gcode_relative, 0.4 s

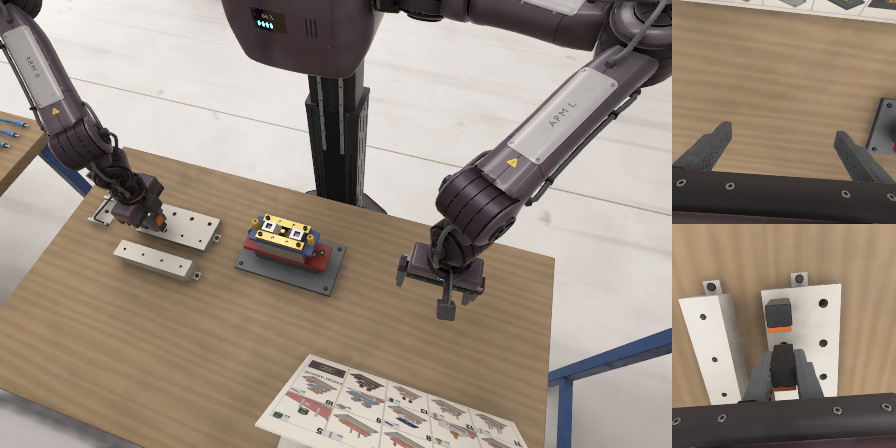R 409 -284 61, 0 0 -100, -100 0 0, 21. L 423 361 172, 0 0 -100, 1 -100 0, 110. Base. Camera 709 287 857, -46 -18 -87, -31 95 -3

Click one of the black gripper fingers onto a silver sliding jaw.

T1 G91 G1 X-3.5 Y29.3 Z57.2 A0.0 B0.0 C0.0 S0.3
